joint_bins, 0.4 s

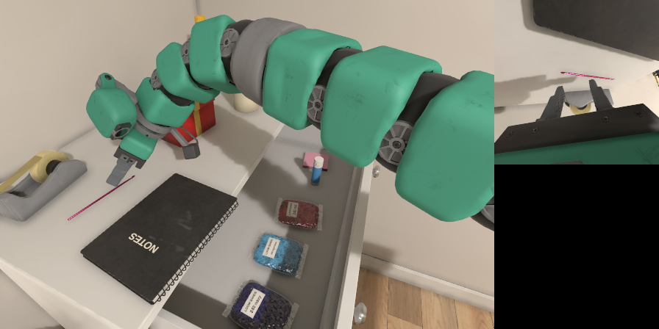R joints 6 27 9 1 30 23 -56, 897 -157 217, 58 29 -76, -45 89 -1, 47. Torso joints 341. Camera 504 104 536, 33 -71 -62, -91 -41 -2

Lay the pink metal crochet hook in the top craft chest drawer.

128 128 128 129 128 127 124 109 128
